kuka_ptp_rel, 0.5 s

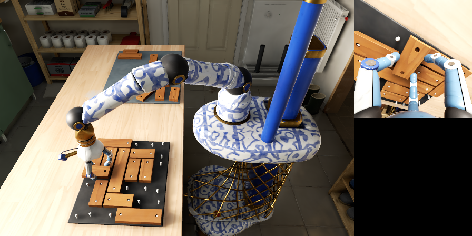R joints -37 56 -19 62 17 64 109, 595 280 46, 1 0 -100, -2 -100 0, 56, tips 0 -40 147, 29 18 146, -29 18 146. Torso joints 566. Base. Camera 271 837 822, 3 -73 -68, -100 -2 -1

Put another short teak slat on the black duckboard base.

PTP_REL {A1 0.11, A2 0.52, A3 0.12, A4 0.25, A5 0.12, A6 -0.76, A7 -0.16}
GRIP(40.6)
SET_thumb({thumb_x 0.0, thumb_y -2.1, thumb_z 1.9})
SET_index({index_x -0.3, index_y 3.6, index_z 0.9})
SET_middle({middle_x -0.3, middle_y 3.1, middle_z 0.6})
